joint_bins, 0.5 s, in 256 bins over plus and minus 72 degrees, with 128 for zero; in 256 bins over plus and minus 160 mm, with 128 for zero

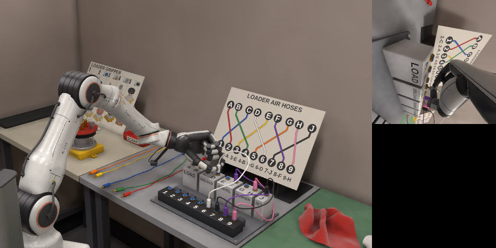R joints 19 30 102 -116 65 39, 593 -438 115, -40 -83 -40, 89 -45 4, 0, tips 25 54 153, 26 80 156, 9 64 89, -15 61 79, -31 59 72. Torso joints 467. Base. Camera -938 -658 890, 91 21 -36, 23 -97 2

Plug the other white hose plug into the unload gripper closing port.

128 130 129 125 129 132 0 127 127 129 128 127 127 128 128 128 128 128 128 128 128 128 128 128 128 128
